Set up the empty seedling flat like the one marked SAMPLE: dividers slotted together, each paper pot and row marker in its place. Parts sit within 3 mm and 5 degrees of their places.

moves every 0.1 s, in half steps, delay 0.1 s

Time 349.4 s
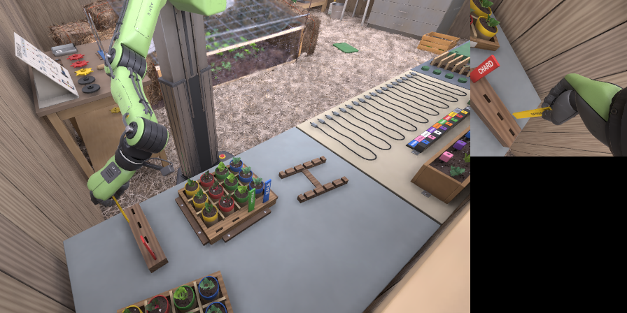C543 R418624342464590526433495426000t515538624i524553625m506553625r490543556e421568415

R543498490502472497500
R559498487505462496500
R579496484505450493500
R597498482505440493500
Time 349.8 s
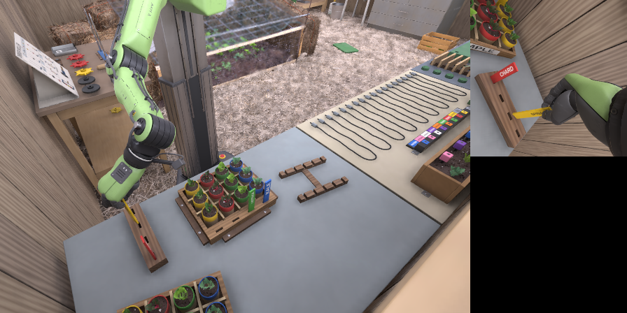C543 R426624340462590521449499414000t515538624i524553625m506553625r490543556e422570416

R606498483503434495500
R614496486499432497500
R615496491495432497500
R617498495494432498500
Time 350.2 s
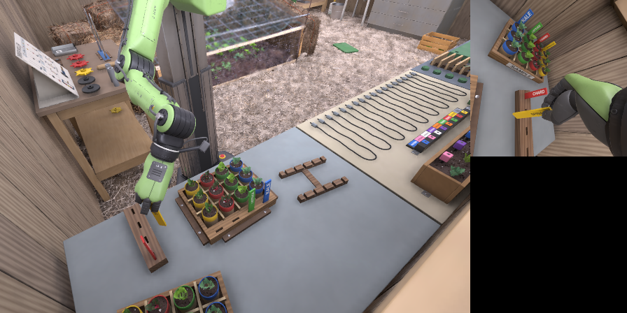C543 R448623335458591504495502400000t515538624i524553625m506553625r490543556e426574418

R618500501491434499500
R615502506490440500500
R596506512492452502500
R574510516494464501500
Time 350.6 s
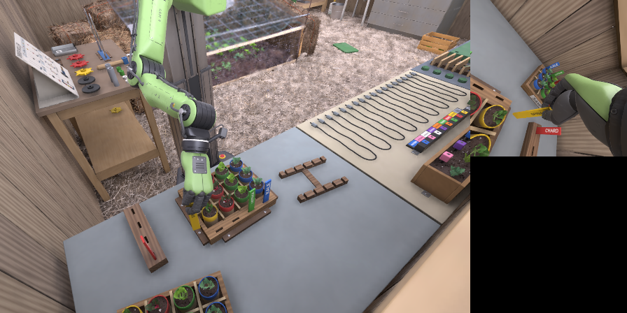C543 R473622334463590478543496410000t515538624i524553625m506553625r490543556e432579422

R550512515497476501500
R531512514499486502500
R516508508500494500500
hold
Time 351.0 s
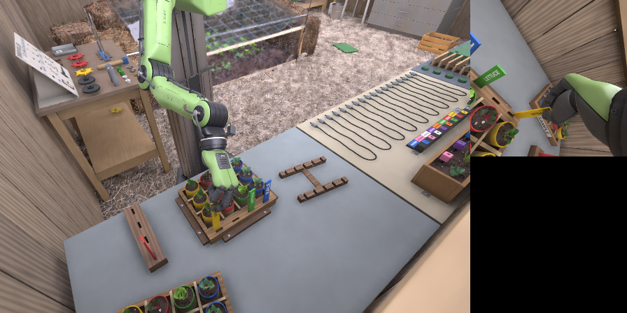C543 R485624337467589469560494420000t515538624i524553625m506553625r490543556e437582425

hold
R500500500500500500500
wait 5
R501506498501502498500
R499510497
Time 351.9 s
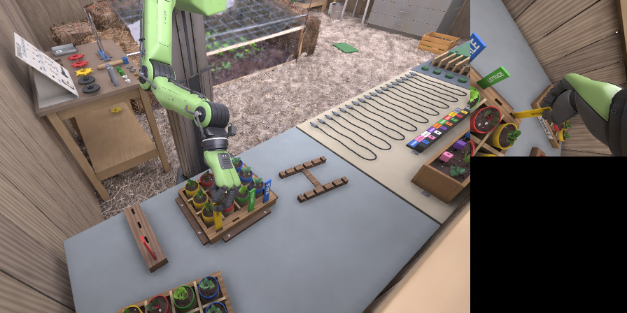C543 R486625337467589469560494421000t515538624i524553625m506553625r490543556e437582425

R501510498501502498500
R500506500
R500504500
R498504499
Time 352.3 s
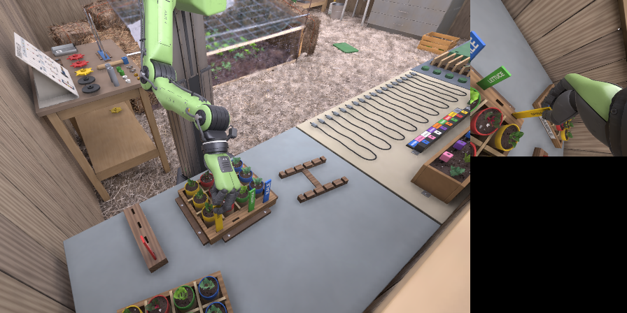C543 R486627337468590470559494420000t515538624i524553625m506553625r490543556e438582425

R500506500
R500506500
R500504500500500500500
hold
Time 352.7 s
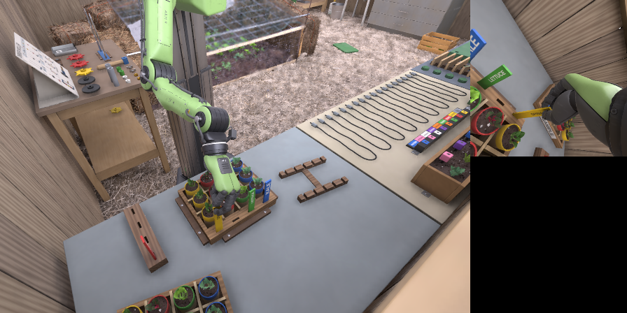C543 R486628336468590470559494420000t515538624i524553625m506553625r490543556e438582425

hold
hold
R502508501e500510500
R502522501e500524500
R500530500e500530500
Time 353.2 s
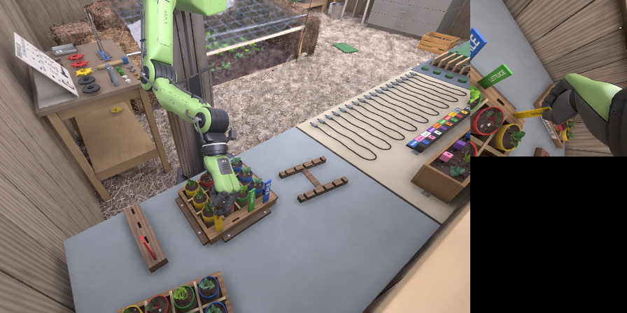C543 R486629336468590470559494420000t515538624i524553625m506553625r490543556e438583425

R500524500e500524500
hold
hold
hold
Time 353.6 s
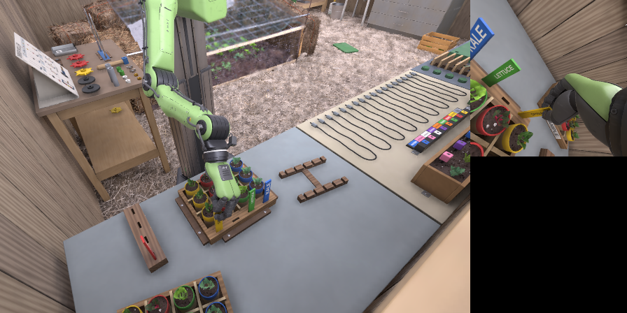C543 R486634336468590470559494420000t515538624i524553625m506553625r490543556e438588425

hold
R500500500t501511496m500495498
R500498500t500505499i499497499m500498499
Rt500499500i500501500m500501500
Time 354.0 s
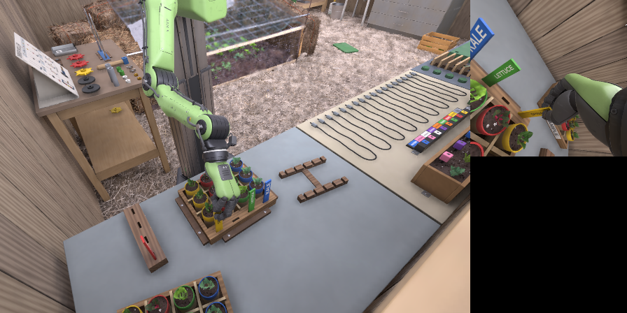C543 R486634336468590470559495420001t515537624i524553625m506553625r490543556e438588425

Rt500498500i500502500m500502500
R500494500t500497500i500503500m500503500
R502486501499500502500t500496500i500504500m500504500
R502478501t500491500i500511500m500510500r500499503
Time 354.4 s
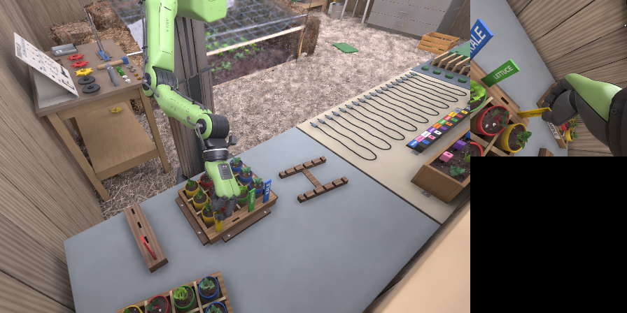C543 R486633336468590470559494420006t515535624i523556625m506556625r490543556e438588425

R502472501498500503500t500492500i500512500m500511500r500497506
R497462498499504502500m500509500r500498508
R486456493501514498500
R465456481506534492500r500500504
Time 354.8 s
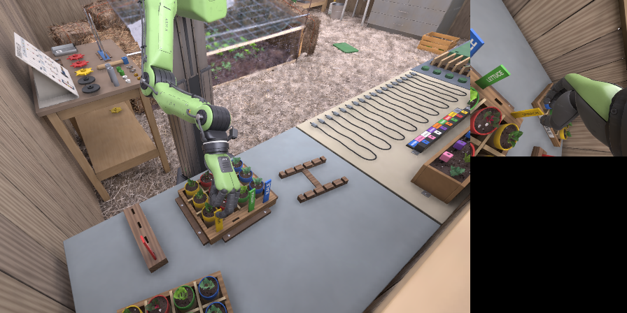C543 R486626336466589470557494418026t515526624i523568625m506567625r490540563e437587424

R445458467508554484500
R434458462506564480500t500499500r500500502
R428454463505568479500r500500501
R429452466500568478500
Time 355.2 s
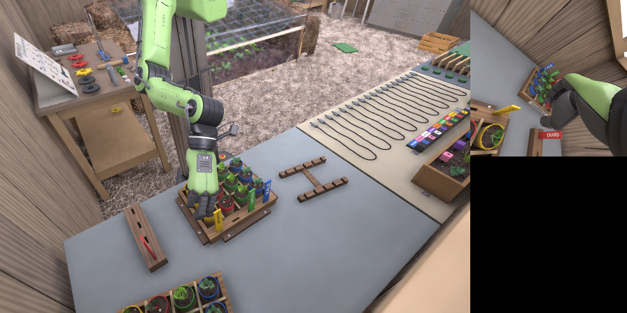C543 R474617330469594488519494402027t515526624i523568626m506568625r490540566e437581417

R428452468497570479500
R427454472495568479500
R429452473492568480500
R429454476490568479500
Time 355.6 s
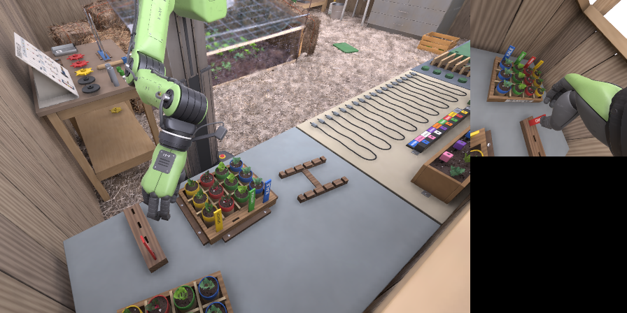C543 R459607323482598499467493406028t515525624i523568626m506568625r490540566e435572410

R430454479487568479500
R437458482486560481500
R449464487487550484500
R464476492491536489500
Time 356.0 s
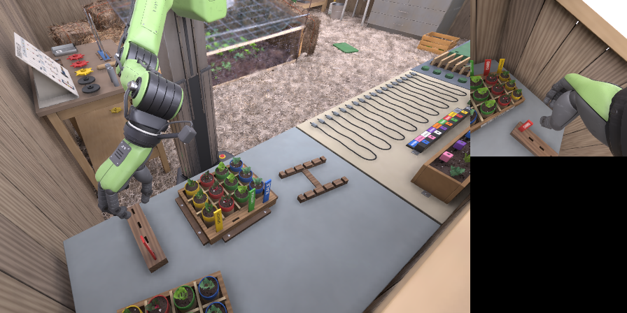C543 R446597318497600495426494433028t515525624i523568626m506568625r490540566e434564405

R478486497495522494500
R488494499497510498500
hold
hold
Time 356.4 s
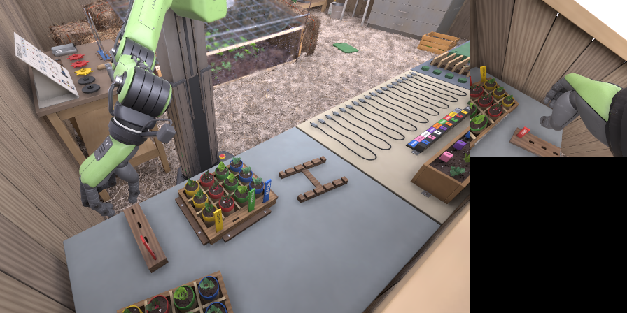C543 R441595317500600491417495444028t515525624i523568626m506568625r490540566e433561403

hold
R500502500
R500512500e500514500
R502528501e500530500
R502542501e500540500
R500550500e501544503
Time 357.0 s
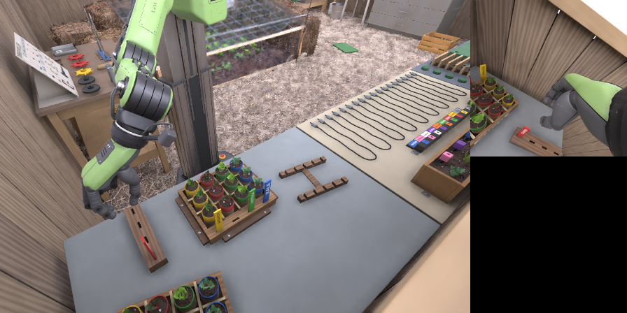C543 R441598317500600491417495444028t515525624i523568626m506568625r490540566e433564403

R500550500e499544502
R500542500e500542500
R500540500e500542500
R500540500e500542500
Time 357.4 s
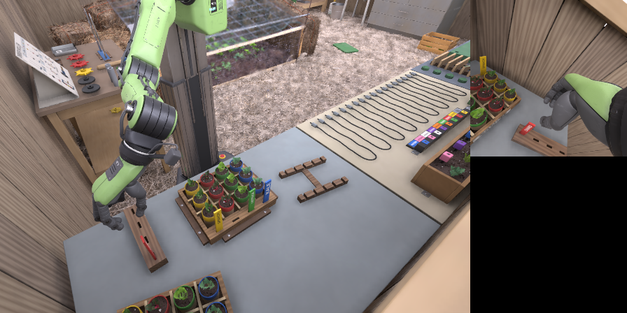C543 R441608317500600491417495444028t515525624i523568626m506568625r490540566e433573404

R502540501e500542500
R502540501e500542500
R500540500e500542500
R500540500e500542500
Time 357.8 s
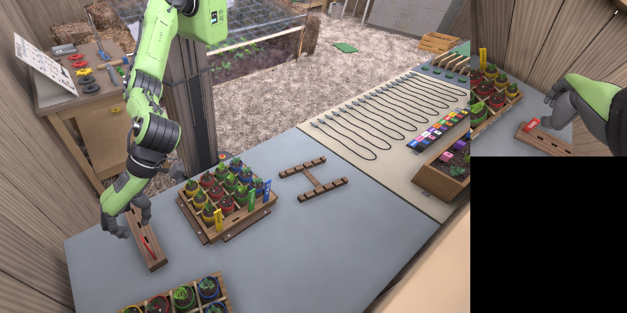C543 R441618317500600491417495444028t515525624i523568626m506568625r490540566e433583404

R500534500e498540499
R500522500e498530499
hold
hold
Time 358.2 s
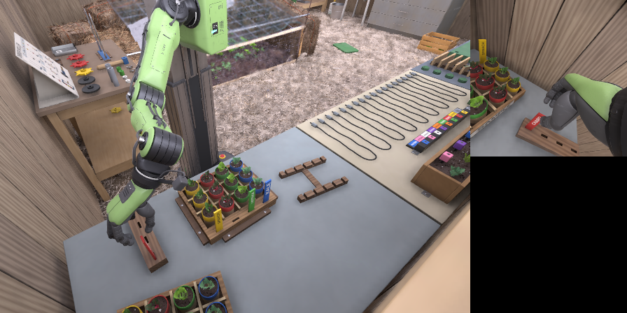C543 R441625317500600491417495444028t515525624i523568626m506568625r490540566e433591403

hold
hold
hold
R501512503t500505500i500495500m500495500
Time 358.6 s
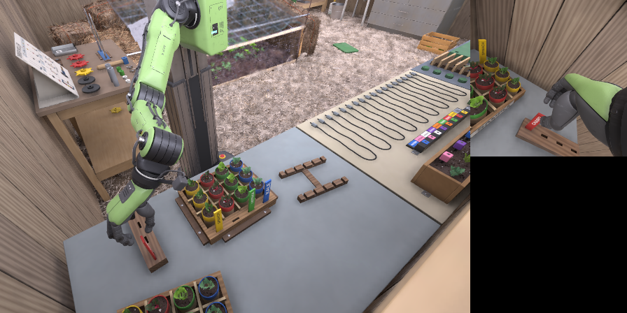C543 R441625317500600491417495444028t515525624i523568626m506568625r490540566e433591403

R502524504
R502532504500498500500
R501534503t501503499i500498499
R502530501t501509498i500495499m500496499r500500498
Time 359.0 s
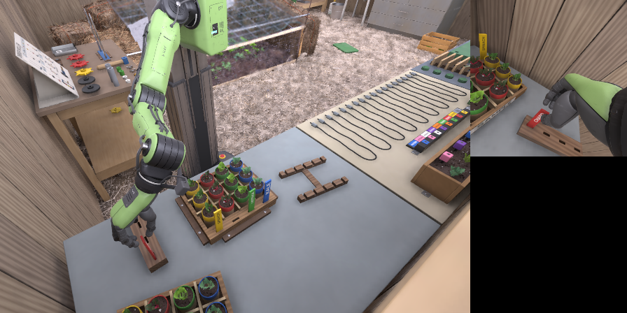C543 R442630318500600491418495444018t515530624i523563625m506563625r490540566e433593404

R500522500t500501500i500499500m500499500r500499500
R500512500t500504499i500497500m500497499r500500499
Rt499496501i500502500m500502500r500500501
Rt500497501i500502500
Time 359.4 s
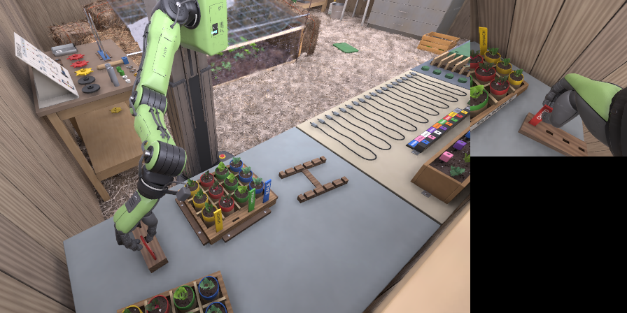C543 R442634318500600491418495443011t515535623i524560625m506561625r490540565e433594405

Rm500502501
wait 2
Rt500505500i500496500m500495500
hold
Rt500505500i500496500m500495500
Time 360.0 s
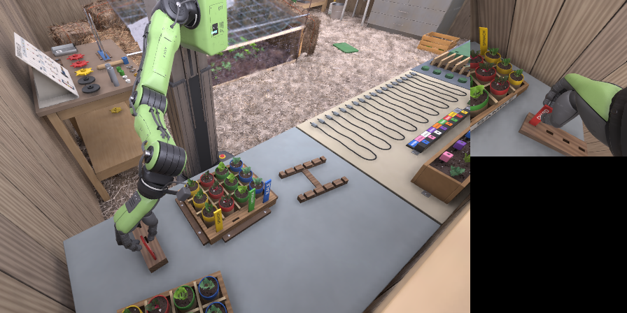C543 R442634318500600491418495443015t515532624i524562625m506562625r490540566e433594405

Rt500504500i500496500m500495500
Rt500504500i500496500m500495500
Rt500504500i500496500m500495500
Rt500499500i500495500m500499499
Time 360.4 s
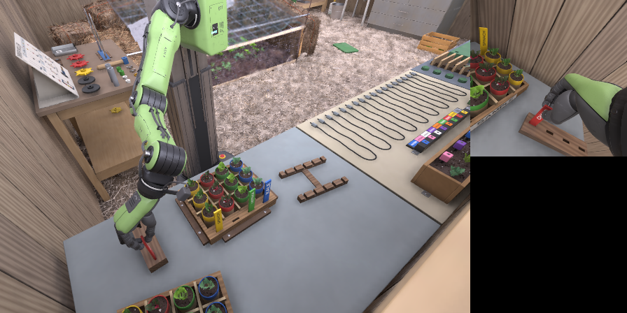C543 R442634318500600491418495443004t515537624i524557625m506556626r490540566e433594405

Rt500502499i500499500m500498499
Rt500507498i499499499m500496498
Rt501513496i499498498m500495498r500500497
Rt501515495i499495498m500494497
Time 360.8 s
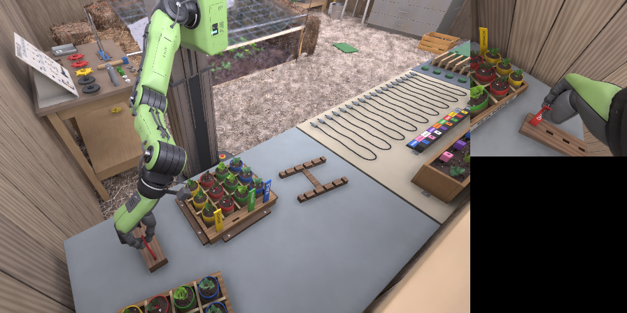C543 R442634318500600491418495443002t515537625i524555625m506554625r490540566e433594405

Rm499493497r500500497
R500498500r500500497
R500494500
R500490500r500500497
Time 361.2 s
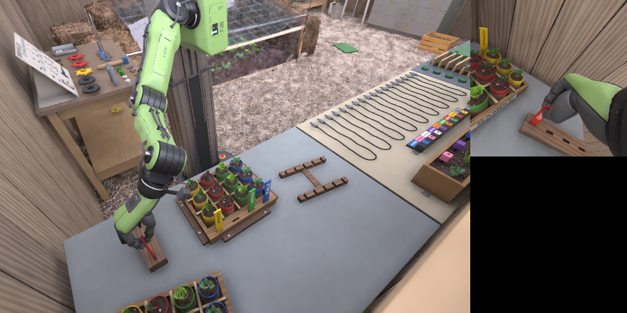C543 R442634318500600491418495443000t515539624i524555625m506554626r490540562e433594405

R502484501
R502478501r500501497
R500472500500502500500
R502470501499500502500
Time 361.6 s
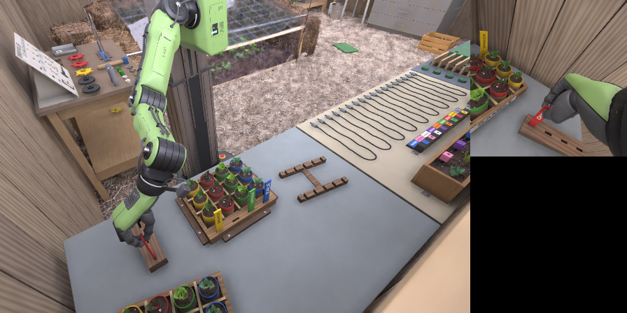C543 R442631318500600491418495444000t515539624i524555625m506554626r490541559e433593405

R508472503495494504500r500501498
R515478506488486507500
R525486510482476509500
R533490515476466510500
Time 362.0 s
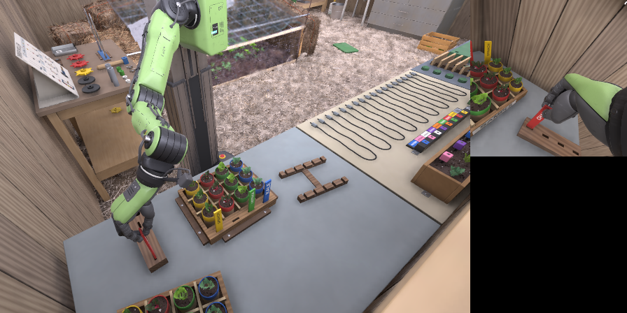C543 R443625318498599487421490440000t515539624i524555625m506554626r490542556e430593405

R537490520472460510500
R537488523470458509500
R536486525469456506500
R538486526472454502500
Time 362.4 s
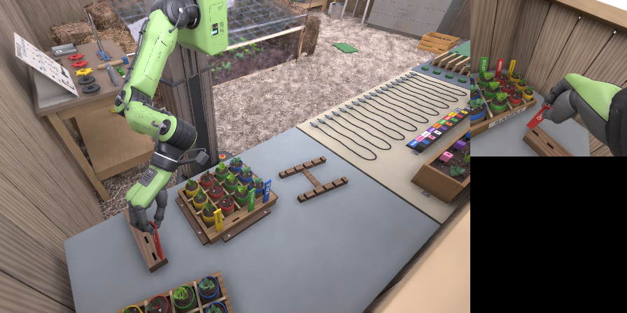C543 R450622321497594466442470424000t515539624i524555625m506554626r490542556e417598412

R540486527474452502500
R541484528478450500500
R542482526484448499500
R544482525488448499500
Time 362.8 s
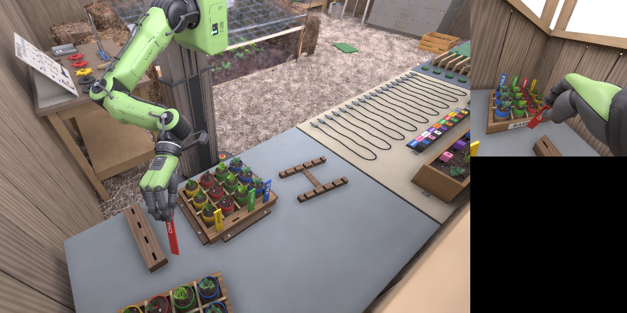C543 R459618327511585449472453416000t515539624i524555625m506554626r490542556e399589415

R546482522497448501500
R550482519503450502500
R554482517510454507500
R558484515515458510500
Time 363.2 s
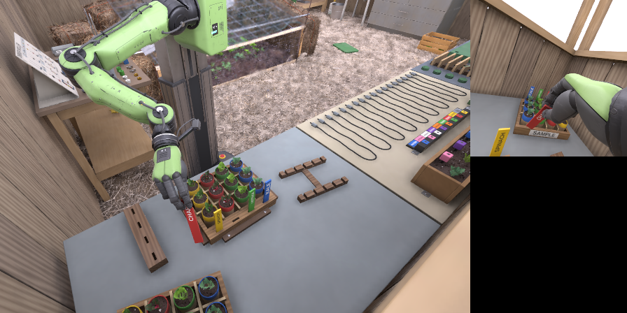C543 R470614332530583453506450414000t515539624i524555625m506554626r490542556e393564411

R564488512518462512500
R567496512520468516500
R568504515521472519500
R564518519523474520500
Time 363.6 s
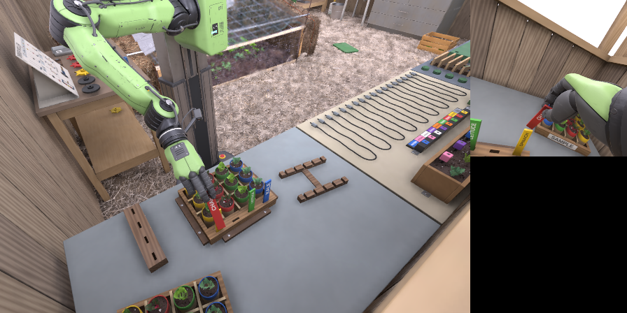C543 R483612336532591473535463414000t515539624i524555625m506554626r490542556e409535402

R555534523523478523500
R539542524519482522500
R526540522515488517500
R515532517511492512500
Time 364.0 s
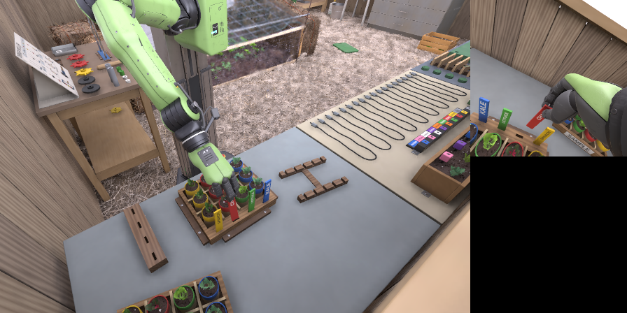C543 R494619341519598494554484417000t515539624i524555625m506554626r490542556e432524398

R508524513509494508500t501512496i498494498m500494497r500501500
R503514507504498505500
R501506503
hold
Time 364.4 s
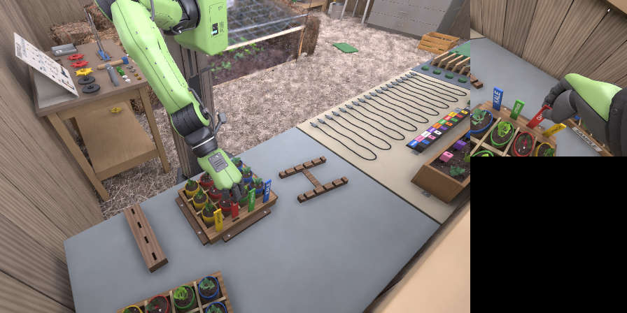C543 R496625345512599501558493419000t515539624i523555625m506554626r490543556e440525397

hold
hold
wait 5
R506502502497496505500
R512506503493494507500
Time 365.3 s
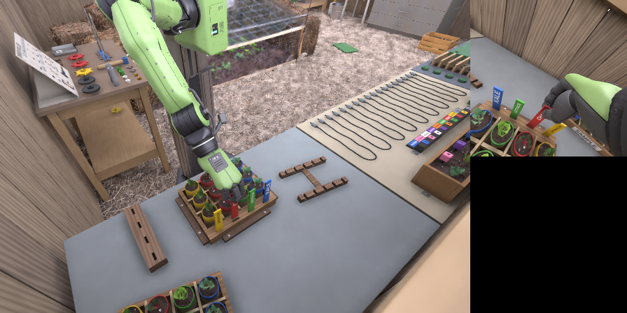C543 R496625345512599501558493419000t515539624i523555625m506554625r490543556e440525397

R511506502
R504504501498500503500
R502504501
R502506501
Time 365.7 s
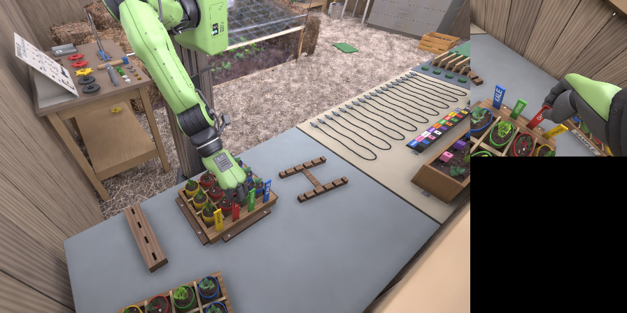C543 R498626345509600497560493420000t515539624i523555625m506554625r490543556e444525397

R502506501
R502506501
R499504502500500500500
hold
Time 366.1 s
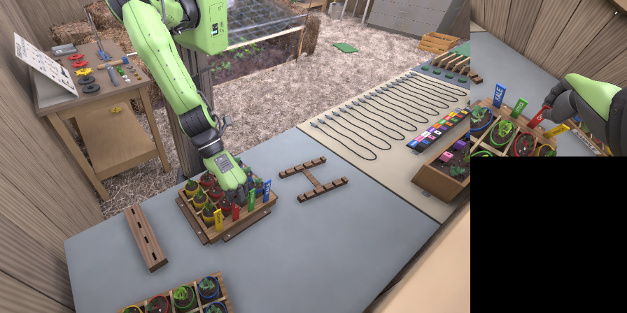C543 R498628345508600497560493420000t515539624i523555625m506554625r490543556e445525397

R499498502
hold
hold
hold
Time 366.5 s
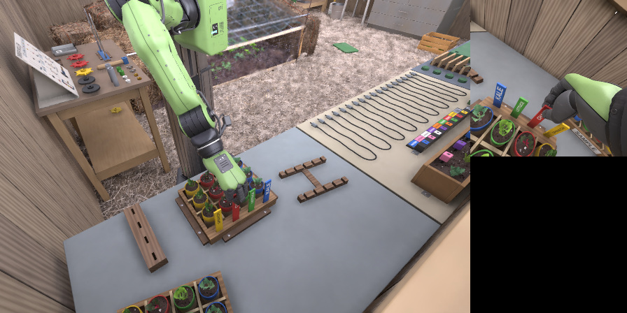C543 R498628345508600497560493420000t515539624i523555625m506554625r490543556e445525397

R500506500
R500518500e500516500
R500528500e497530501
R500530500e497532501
R501518498e502516501
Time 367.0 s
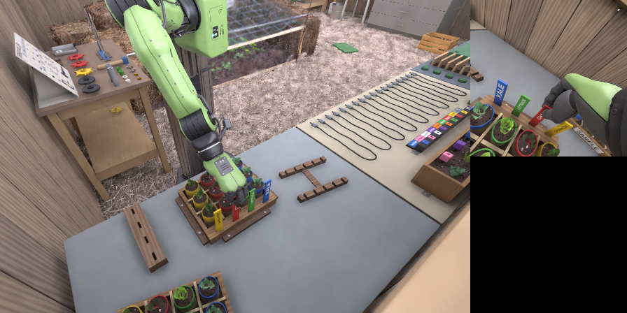C543 R498631345508600497560493420000t515539624i523555625m506554625r490543556e445529397

hold
hold
hold
R499500502
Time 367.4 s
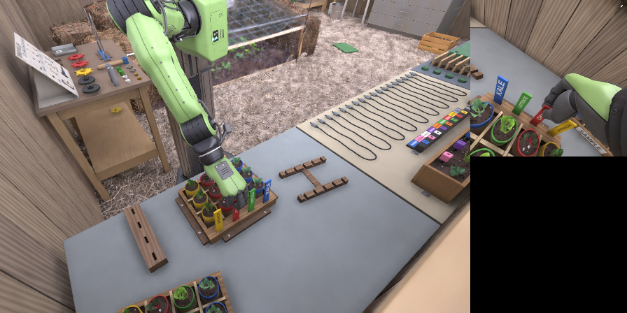C543 R498633345508600497560493420000t515539624i523555625m506554625r490543556e445531397

Rt500512496i500495498m499495498
Rt500506498i500497499m500497499
R500498500t500499500i499500500m501500500
Rt500498500i499502500m500501500
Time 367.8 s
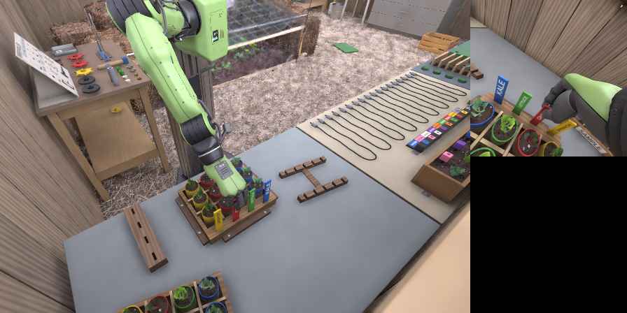C543 R498633345508600497560493420001t515539624i523555625m506554626r490543556e445531397

R500498500t500498500i500503500m500503500
R500494500501500498500t500497500i500504500m500504500
R500490500502500497500t500492500i500509500m500510500r500499503
R499482502503498495500t500484500i500516500m500517500r500499505
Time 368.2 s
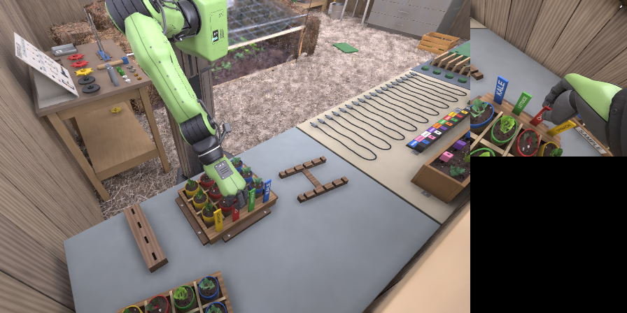C543 R498633345509600498560493420007t515536625i523558625m507557626r490543556e444531397

R498476499503498495500t500478500i501521500m500520500r500499505
R500468500506498492500t500476500i501523501m500523500r500499505
R499460504508496488500i501517500m500517500r500499505
R504452522513490485500m500510499r500499504
